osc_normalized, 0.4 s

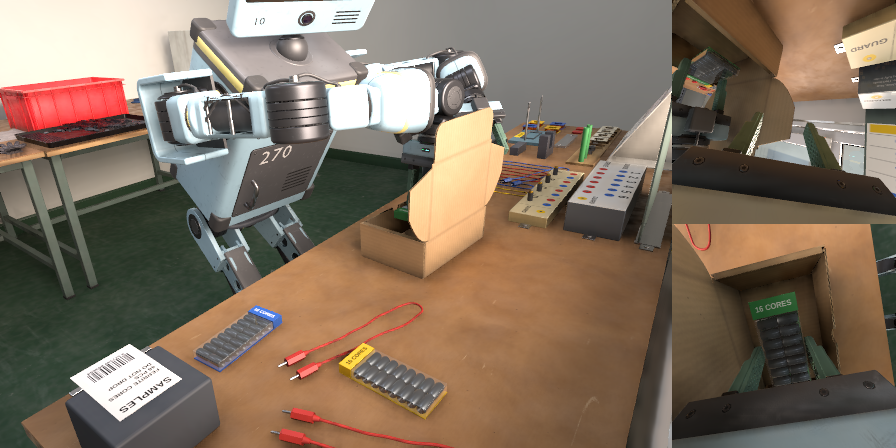R 484 32 101, 1 -20 -98, -100 -3 0, 56. L 524 212 178, 64 -52 -57, 63 77 1, 58. Base. Camera 978 -711 445, -65 64 -40, 71 70 -5

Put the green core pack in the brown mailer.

[0.001, 0.016, -0.414, -0.004, 0.000, -0.016, 0.05, 0.000, 0.000, 0.000, 0.000, 0.000, 0.000, -0.05, 0.000, 0.000, 0.000]
